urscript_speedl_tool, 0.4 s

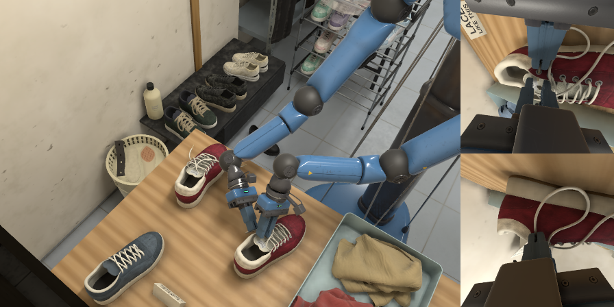R 89 1140 549, 31 30 -90, 77 47 43, 2. L 121 1115 518, -24 81 -53, 81 47 35, 16. Base. Camera 2039, 1 81 59, 100 -2 0

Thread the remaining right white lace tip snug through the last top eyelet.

speedl(in_tool([0.000, 0.000, 0.000, 0.00, 0.00, 0.00]), a=5) # right
rq_move(255) # right
speedl(in_tool([0.009, -0.001, 0.021, 0.00, 0.00, 0.00]), a=5) # left
rq_move(212) # left
set_base([0.000, 0.000, 0.000])
